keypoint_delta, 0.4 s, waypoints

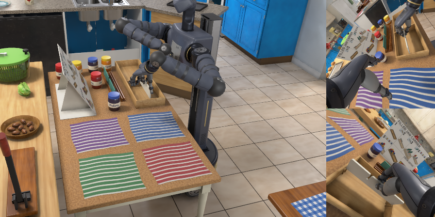R -60 930 1823, -13 99 -1, -89 -12 -43, 0, tips 16 38 124, 22 52 126, 6 51 126, -13 50 122, -27 49 109. L -54 823 1545, 0 100 0, 70 0 -71, 96, tips 15 12 123, 21 -106 124, 4 -106 125, -13 -107 122, -28 -104 102. Base. Camera 1035, 3 52 85, 100 -5 0

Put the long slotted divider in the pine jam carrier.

R500507500500501500500501500t500528487i496478489m500490495r500498499l499501500 L500500500t500500500 B500500500
